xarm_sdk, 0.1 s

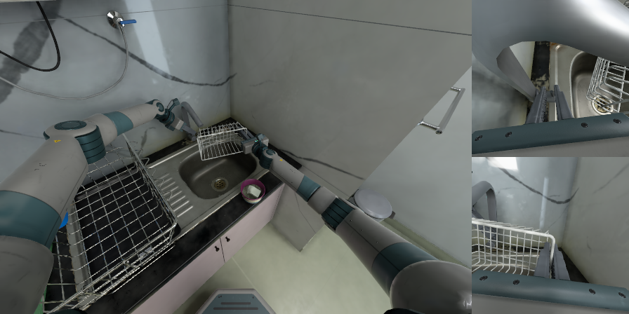R 876 -27 976, 89 45 -5, 45 -90 -1, 5. L 902 246 940, 45 -40 -80, -67 -75 0, 18. Base. Head 0 46. Camera 139 0 1530, 69 0 -72, 0 -100 0
right.set_servo_cartesian([875.6, -27.3, 975.8, -168.6, -87.1, 15.0])
right.set_gripper_position(36)
left.set_servo_cartesian([902.3, 245.8, 940.2, 179.7, -36.9, -41.6])
left.set_gripper_position(122)
base.move(0.0, 0.0, 0.0)
head.move(-0.1, 45.9)

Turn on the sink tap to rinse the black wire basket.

right.set_servo_cartesian([876.8, -20.0, 969.4, -122.7, -89.6, -31.8])
right.set_gripper_position(0)
left.set_servo_cartesian([902.9, 245.3, 940.0, 179.9, -37.0, -41.6])
head.move(-0.2, 45.9)
